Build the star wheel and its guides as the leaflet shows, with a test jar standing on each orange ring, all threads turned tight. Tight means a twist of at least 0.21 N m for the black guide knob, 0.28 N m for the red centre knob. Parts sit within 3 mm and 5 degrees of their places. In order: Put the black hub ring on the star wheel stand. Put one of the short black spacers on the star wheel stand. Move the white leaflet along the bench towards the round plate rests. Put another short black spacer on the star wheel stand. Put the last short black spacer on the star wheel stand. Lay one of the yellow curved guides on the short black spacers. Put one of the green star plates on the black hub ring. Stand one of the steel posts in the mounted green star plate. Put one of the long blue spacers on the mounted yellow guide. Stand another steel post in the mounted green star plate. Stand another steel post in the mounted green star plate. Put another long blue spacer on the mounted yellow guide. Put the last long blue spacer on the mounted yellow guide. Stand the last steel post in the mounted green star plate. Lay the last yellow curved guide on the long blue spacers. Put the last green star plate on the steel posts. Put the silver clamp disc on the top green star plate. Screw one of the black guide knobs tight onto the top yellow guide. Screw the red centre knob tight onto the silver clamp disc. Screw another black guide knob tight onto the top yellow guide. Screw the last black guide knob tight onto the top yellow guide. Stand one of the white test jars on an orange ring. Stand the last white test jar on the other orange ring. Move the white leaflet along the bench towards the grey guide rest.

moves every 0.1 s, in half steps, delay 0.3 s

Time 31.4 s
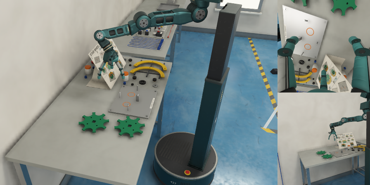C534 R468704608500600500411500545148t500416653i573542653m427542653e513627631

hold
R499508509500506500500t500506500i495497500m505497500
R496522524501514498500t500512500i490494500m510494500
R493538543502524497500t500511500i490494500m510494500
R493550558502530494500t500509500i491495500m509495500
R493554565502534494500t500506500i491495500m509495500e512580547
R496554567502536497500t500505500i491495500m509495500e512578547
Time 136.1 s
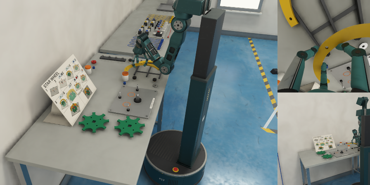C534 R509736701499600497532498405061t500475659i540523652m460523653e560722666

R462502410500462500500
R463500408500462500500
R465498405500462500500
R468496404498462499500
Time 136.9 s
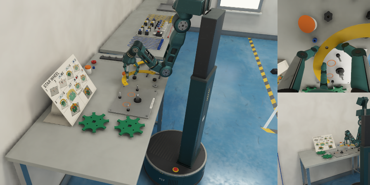C534 R493736662501600499577499437061t500475659i540523652m460523653e556722657

R472496402499462502500
R472498402500462500500
R473500403498462499500
R474508406497464501500
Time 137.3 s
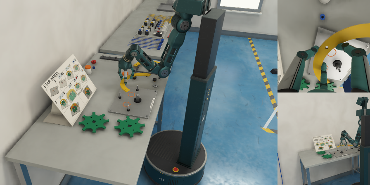C534 R487735642500600500592500460061t500475659i540523652m460523653e551720651

R480516415499468502500
R488526439499476502500
R492532466499486502500
R496524488
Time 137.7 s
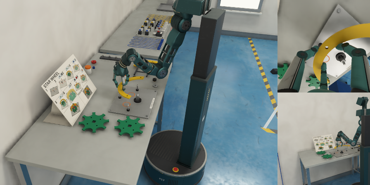C534 R481736621500600500599500486061t500475659i540523652m460523653e546717644

hold
hold
hold
R502502501501500503500
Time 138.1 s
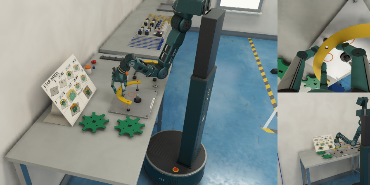C534 R479741615500600500600500495061t500475659i540523652m460523653e547717642

R503504499501500506500
R503508499500500507500
R503510499501498506500
hold
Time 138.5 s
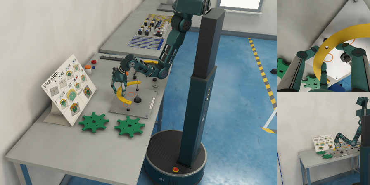C534 R479742615498600500600502495061t500475659i540523652m460523653e547717642

hold
hold
R500502500499502502500
R500504500
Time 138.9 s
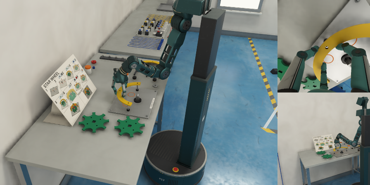C534 R480743615495600501600505495061t500475659i540523652m460523653e550718643

R500504500
R500504500500498500500
R500504500500500500500
R499502502500502500500
R500502500
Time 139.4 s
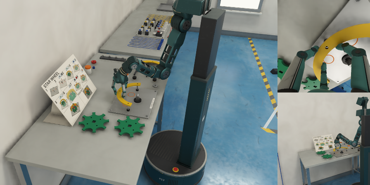C534 R480744614494600500600506495061t500475659i540523652m460523653e550719643

R500502500500498500500
R500502500
R500502500500500500500
hold
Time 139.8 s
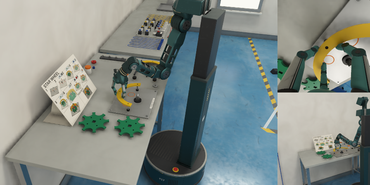C534 R480745614494600500600506494061t500475659i540523652m460523653e551719644

hold
hold
R500500500
R500502500501500498500
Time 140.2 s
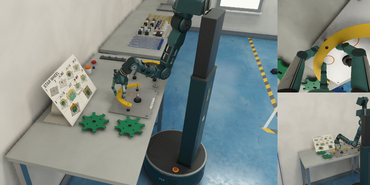C534 R480745614494600500600506495061t500475659i540523652m460523653e551719644

R499504502
R499504502
R500504500
R501502498500502500500
R501502498
R500502500502498501500
